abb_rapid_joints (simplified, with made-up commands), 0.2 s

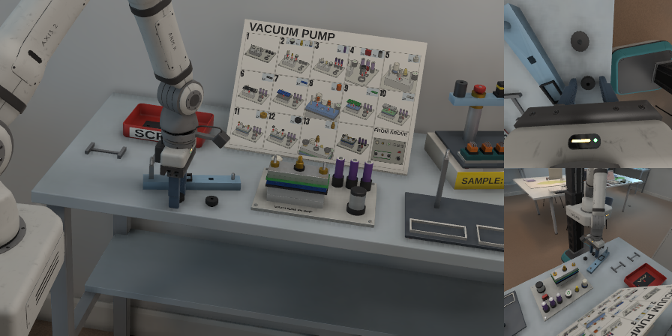R joints 39 38 120 0 22 -123, 411 -282 12, 0 0 -100, -100 9 0, 43. Torso joints 480. Base. Camera -1063 -479 863, 89 3 -46, 7 -99 7
MoveAbsJ [38.7,37.6,120.1,-0.2,22.0,-123.4], v10, fine, tool0;
g_MoveTo 42.8;
Set_torso [479.8];
Set_base [0.0,0.0,0.0];

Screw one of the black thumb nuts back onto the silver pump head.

MoveAbsJ [38.8,37.5,120.4,0.2,21.3,-123.9], v10, fine, tool0;
g_MoveTo 18.8;
